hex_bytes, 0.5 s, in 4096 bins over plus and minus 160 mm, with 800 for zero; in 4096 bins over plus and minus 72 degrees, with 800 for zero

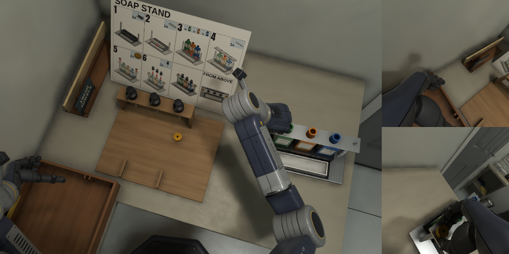R 215 930 359, 0 100 0, 98 0 21, 19, tips 8 29 123, 25 64 125, 6 62 125, -10 43 56, -22 42 51. L -376 875 211, 60 75 30, 75 -39 -53, 96, tips 15 12 123, 21 -106 124, 4 -106 125, -13 -107 122, -28 -104 102. Base. Camera 1072, -1 94 35, 100 1 0

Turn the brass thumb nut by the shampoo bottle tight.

8067F78027FA7FF533C508467E480E7F77E280180182E8138067DC8848087DA8747FF8067FF800800800000800800800800800800800800800800800800800800800800800800
